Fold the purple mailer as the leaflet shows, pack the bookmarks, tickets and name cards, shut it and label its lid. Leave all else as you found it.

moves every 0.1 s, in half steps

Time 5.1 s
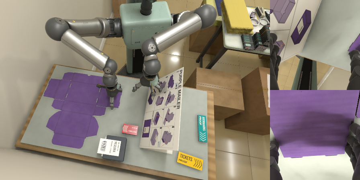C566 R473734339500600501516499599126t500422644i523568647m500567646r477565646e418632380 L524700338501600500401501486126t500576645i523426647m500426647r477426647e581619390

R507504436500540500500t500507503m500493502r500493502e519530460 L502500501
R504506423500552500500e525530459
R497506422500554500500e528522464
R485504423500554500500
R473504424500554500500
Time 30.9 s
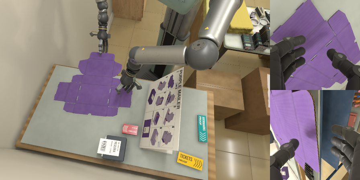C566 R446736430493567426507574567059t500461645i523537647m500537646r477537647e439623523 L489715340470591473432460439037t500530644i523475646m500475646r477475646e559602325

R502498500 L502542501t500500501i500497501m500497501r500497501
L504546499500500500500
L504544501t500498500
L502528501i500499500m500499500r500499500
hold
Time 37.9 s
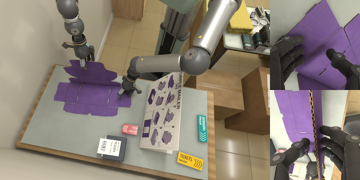C566 R442676364499599489510511599018t500482645i523516647m500518647r477517647e432592443 L490730340471592473432460438041t500530645i523472647m500472647r477471647e559614327

R505500530t500506500i500494500m500495500r500495500e507474488
Rt500506500i500494500m500495500r500495500
R500500502502500500500t500506500i500494500m500495500r500495500 Lm500493501
R500500500t500506500i500493500m500495500r500495500
Rt500506500i500493500m500495500r500494500
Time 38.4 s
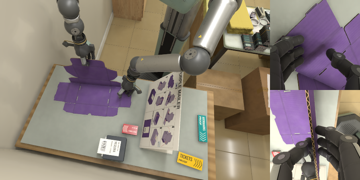C566 R442676366500600493510507599003t500490646i523509648m500511647r477510647e433589442 L490730340471592473432460438040t500530645i523472647m500472647r477472647e559614327

Ri500497499m500495500r500494500
R502500500t500501499i500499499m500495500r500494500
Rt500507497i500494498m500498499r500497499
Rt500516492i500489496m500494497r500493496
Rt500524487i500486494m500491495r500490494
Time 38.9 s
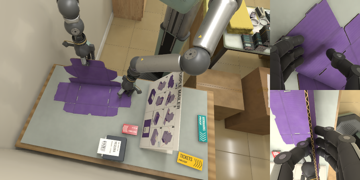C566 R442676366499600493510507599000t500491646i523507648m500508647r477508647e433589441 L490730340471592473432460438040t500530645i523472647m500472647r477472647e559614327

R502502500t500525486i500486494m500489495r500488494 Lr500498500
Ri500485493
Li500489502
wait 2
L504464501t500498500i500497501m500499501r500501500
L507418511t500494500i500504500m500505500r500505500
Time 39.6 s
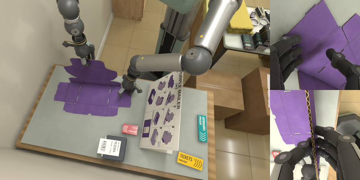C566 R442676366499600494510507599000t500492645i523507647m500507646r477508647e433589441 L490725341471592473432460438042t500529645i523468648m500469648r477471647e560612326

L512422559497512505500t500491500i500514499m500512499r500510500
R503500514 L528456613496524507500t500489500i500514499m500514499r500512500
R502496559e482474544 L534474638496528507500t500497500i500502500m500501500r500501500
R506492599498502500500e472448579 L535476642495528505500t500491498i500504499m500505499r500504499
R525492593498524500500e483450564 L534478640495528505500t500499500i500502500m500502500r500502500e443514535
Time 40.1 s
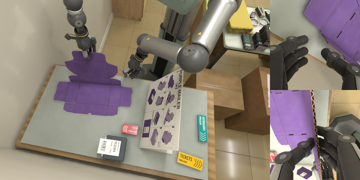C566 R443676379498600493513507599000t500493645i523507647m500508647r477508647e429583451 L498714371460589478423454456021t500519644i523480647m500481646r477480646e556609328

R547496565500548498500e498462525 L534478640497528505500t500496500i500506500m500505500r500505500e435518545
R559500537501564498500e503482497 L535480634497528505500m500504500r500504500e426528559
R564500519501574498500t500522487r500486493e509486479 L533480624498526507500t500490496i500505498m500505498r500505498e423532571
R560500508502578500500e516486465 L521488577499516504500t500499500i500502500m500501500r500501500
R551498500502578500500e519490458 L508496525t500497499i500503499m500502500r500502500
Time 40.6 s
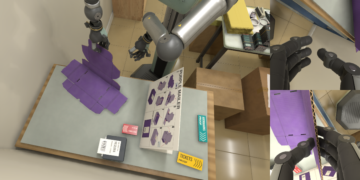C566 R458676387495600495570507571000t500493645i523506647m500508647r477509647e430576452 L504709401452586485418450474010t500514643i523486646m500486646r477486646e538615343

R546500487501578498500e527482450 Lt500492497i500506498m500505499r500505499
R539498474501578498500e526490448 Lt500502501i500499500m500499500r500499500
R529498466502578500500e526496448 Li500498501m500499501r500499501
R520500462502578500500e532492447 L502498501
R509498454500576500500e531496451
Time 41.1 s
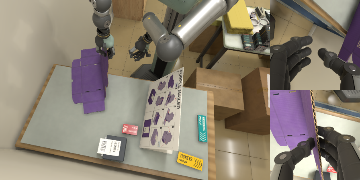C566 R465676380493600500599507513000t500493645i523506647m500508647r477509647e438573438 L504709400452586485418450474011t500514644i523486646m500486647r477486647e538616343

R504498448500576498500e533500451 Lt500502501
R495498446500578498500e534500453
R483498447500578500500e529510458
R474498453500578500500m500488494e520522466
R469500458500576500500e523508470
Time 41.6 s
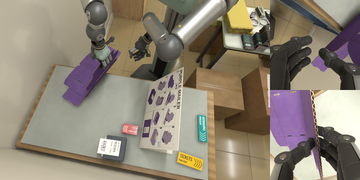C566 R461676364495600505578507438000t500493645i523507647m500508647r477509647e445574427 L504709400452586485418450474013t500516645i523486646m500486647r477486647e537616343

R461500466500576500500e519510475
R456496474500576500500e510518483 L496500501
R453498485500578500500e507512488 L463510482
R450498488500574500500e506510490 L423516461
R448500482500566500500e509518485 L405518449
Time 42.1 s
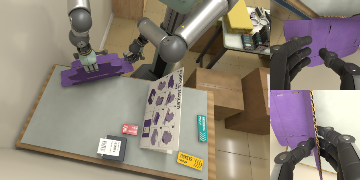C566 R448676358499600507518507402000t500493645i523507648m500508646r477508646e448576423 L493712395452587485418450473013t500516645i523486647m500486647r477486647e540614340

R451506475500556500500 L403520448500502500500
R455512458500550500500 L401520448
R462516447500544500500 L403520450e491492506
R480510462500526500500 L405518449e486498512
L412516452e483504516
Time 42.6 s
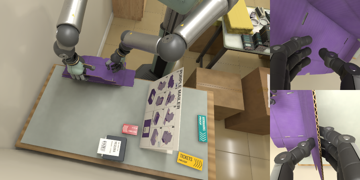C566 R438679347502600508482508402000t500493645i523507648m500508646r477509647e457586412 L466718380453587485417450474013t500516645i523486647m500486647r477486647e539612341

R503496503499500502500 L448510474500500502500e488502511
hold
hold
L504498501
hold
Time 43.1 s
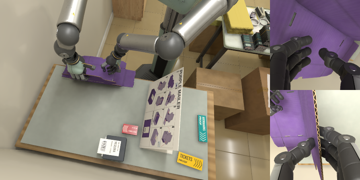C566 R438678348501600507482507402000t500493645i523507648m500508646r477508647e457586412 L461719378452586485418450474013t500516645i523486647m500486647r477486647e537612342

R502500501
hold
Rt500521489 L502500501
hold
hold
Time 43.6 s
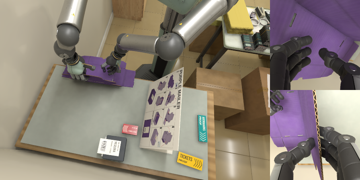C566 R438678348501600507482507402000t500493645i523507648m500508646r477508646e457586412 L461719378452586485418450474013t500516645i523486647m500486647r477486647e538612342

hold
R498500499500504500500 L493514487
R492498494500508500500 L486530475
R495498495 L484536469
L486534468
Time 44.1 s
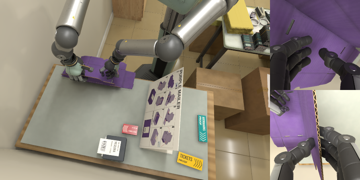C566 R436678346502600507478508403000t500493645i523507648m500508646r477508646e460588410 L458726372452587485417450474013t500516645i523486647m500486647r477486647e538615343

L491530482
L499528494
L501526498
L501524498
L502516500
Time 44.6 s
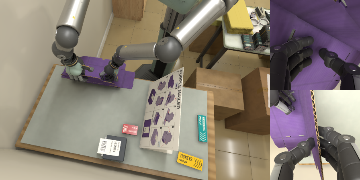C566 R436678347501600507479507403000t500493645i523506648m500508646r477509647e460588410 L457732370452586485418450474009t500516645i523489645m500489645r477489646e538620344

Li500496502m500496501r500497501
Lr500495501
Li500494503m500493502r500494502
Rt500516492i500489495m500490495r500489495 L500510500i500493503r500493502
R502496501496500501500t500506498i500496499m500497499r500496499 L500514500i500492503m500492503
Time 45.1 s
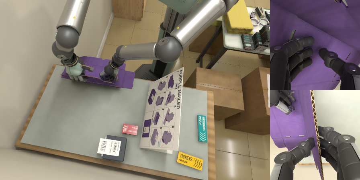C566 R437679346501600507479507403000t500493645i523506648m500508646r477509647e460588410 L457732370452586485418450474009t500516645i523490645m500489645r477489645e538620345

R502492500490500500500t500499500i500501500m500501500r500501500 L500516500i500491504m500491503r500492503
R502488500486500501500 L502518500i500490504
R498480500484500502500t500499499i500501499m500501499r500500499 Li500489504m500490503r500491503
R497464505480502503500t500500499r500501499e444466559 Li500488504m500489504r500490504
R494450510474500504500t500498499i500503499m500503499r500503499 Li500487505m500488504r500489504
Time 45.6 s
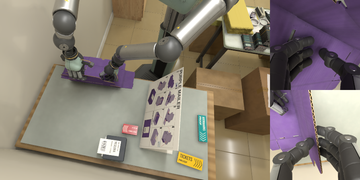C566 R436673346498600491479491403003t500490645i523508647m500510646r477511647e448582421 L457732370452586485418450474010t500516645i523489645m500489645r477489645e538620345

R495446520471488507500t500493499i500508499m500506500r500507499 Li500487505
R493456531472470513500t500489499i500510499m500509500r500509500 L502518501i500486505m500487504r500488504
R493482547483438525500t500488500i500511500m500511501r500511501 Li500486505m500487505
R493504562495410536500t500488500i500511500m500512500r500511500e472470569 Li500485505m500487505r500488504
R491518579500398541500t500488500i500511500m500512500r500511500e472472579 Li500485505m500487505r500488504
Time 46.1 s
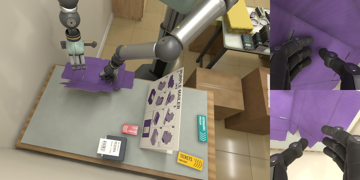C566 R434667358489595472536477409029t500477645i523522647m500523646r477524646e434573445 L457732370452586484418449474011t500516645i523488646m500487646r477487646e538620345

R488524594500398541500t500488500i500512500m500512500r500511500e469482592 Lm500486504r500488504
R485530605500396543500t500488500i500512500m500512500r500512500e469494607 Li500485505m500486504r500487504
R485534607500396543500t500488500i500511500m500511500r500511500e472504614 Li500484504
R488536600498404542500m500507500r500507500e479516614 Lm500486504
R491536589496416542500m500503500r500503500e485526613 Li500484504
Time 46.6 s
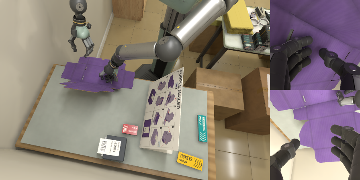C566 R431675385485589458597506477058t500462645i523537647m500538646r477538647e427572475 L457732370452586484418449474012t500516645i523487646m500486646r477486647e538620345

R497544581495428540500e490538603 Lm500486504
R505552577493442537500e496550602 Li500484504r500487503
R510556576492448533500e504574616 Lm500486504
R514560575492450533500e517592628 Li500484504m500486504
R516568574489454531500e531592624 Li500484504m500486504
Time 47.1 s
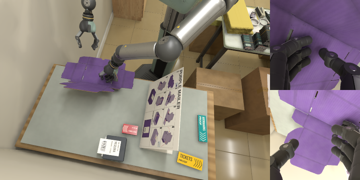C566 R434691406483581443589538527060t500460645i523537647m500538646r477538647e427589507 L456731370452586484418449474013t500516645i523486646m500486646r477486646e538620345

R519572576489454531500e542580611 Le501516506
R521574575492452533500e542554586 Li500483504
R525582576491446537500
R529592575487442540500
R529596569486436545500
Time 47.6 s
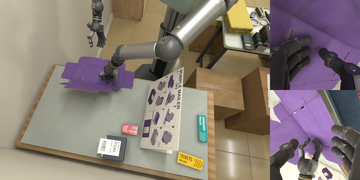C566 R440711425489571431556562555060t500460645i523538647m500538646r477538647e436603526 L456731370452586484418449474013t500516645i523486646m500485646r477485647e538620345

R531600558486426551500
R530590520487440540500e477560433
R532582470493468522500e485576430
R530558429e496572443
R522528414e504552464
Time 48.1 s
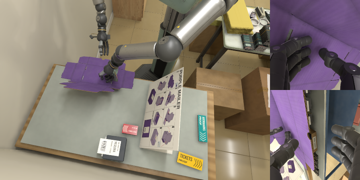C566 R449734423501563423510577563060t500460645i523538647m500538646r477538647e432620511 L456731370452586485418450474013t500516645i523486646m500485647r477485647e538620345

R512506431e503530481 Li500483505r500489504
R504498468
R501498494
hold
Lr500489503
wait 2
R501498498
